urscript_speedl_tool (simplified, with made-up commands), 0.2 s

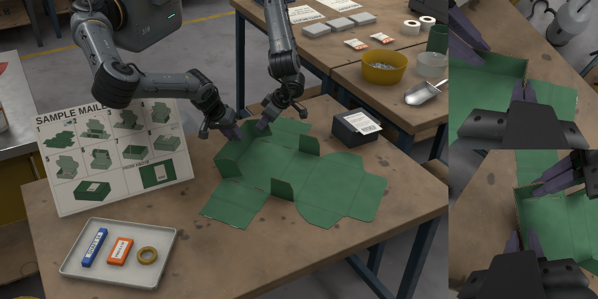R 14 934 1282, 45 86 21, 84 -34 -43, 23. L 106 934 1343, -43 87 22, 46 0 89, 7. Base. Camera 1002, -1 61 79, 100 2 0

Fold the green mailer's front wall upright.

right: speedl(in_tool([-0.004, -0.001, 0.014, 0.00, 0.00, 0.00]), a=5)
right: rq_move(254)
left: speedl(in_tool([0.000, 0.000, 0.000, 0.00, 0.00, 0.00]), a=5)
left: rq_move(255)
set_base([0.000, 0.000, 0.00])
